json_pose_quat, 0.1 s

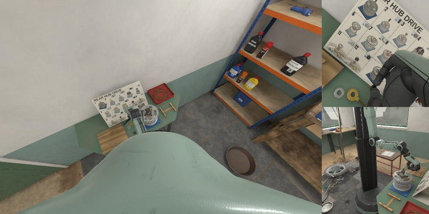R 544 223 122, 1 0 -100, 85 53 0, 0, tips 22 42 129, 24 69 131, 8 54 77, -13 50 68. Base. Head -3 58. Camera 99 -4 992, 53 -3 -85, -5 -100 0
{"arm": {"position": [0.544, 0.223, 0.122], "rotation": [0.003, 0.485, 0.875, 0.000], "gripper": 0.000, "thumb": [0.022, 0.042, 0.129], "index": [0.024, 0.069, 0.131], "middle": [0.008, 0.054, 0.077], "ring": [-0.013, 0.050, 0.068]}, "base": [0.000, 0.000, 0.000], "head": [-0.055, 1.013]}

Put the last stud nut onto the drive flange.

{"arm": {"position": [0.583, 0.204, 0.154], "rotation": [-0.001, 0.442, 0.897, -0.002], "thumb": [0.023, 0.049, 0.125], "index": [0.026, 0.062, 0.128], "middle": [0.008, 0.054, 0.076], "ring": [-0.014, 0.051, 0.068]}}
